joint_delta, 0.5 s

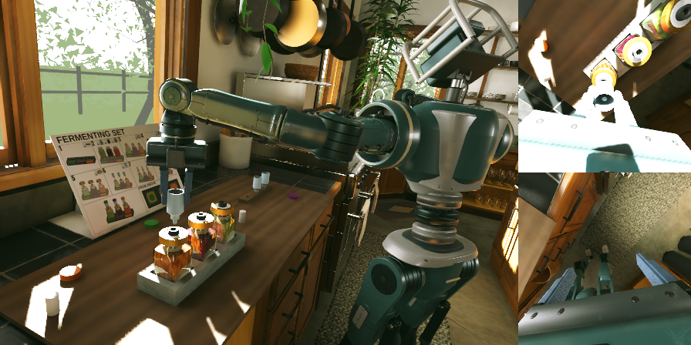R joints 103 55 -86 122 -75 99 -111, 364 -202 254, 0 0 -100, 0 -100 0, 110. L joints 85 124 -78 70 -90 98 -70, 55 749 218, 0 0 -100, -28 -96 0, 33. Torso joints 501. Base. Camera -576 888 476, 85 -44 -28, -43 -90 11

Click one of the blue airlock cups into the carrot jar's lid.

R500500500500499500500500 L502499490497500491498491 B500500500
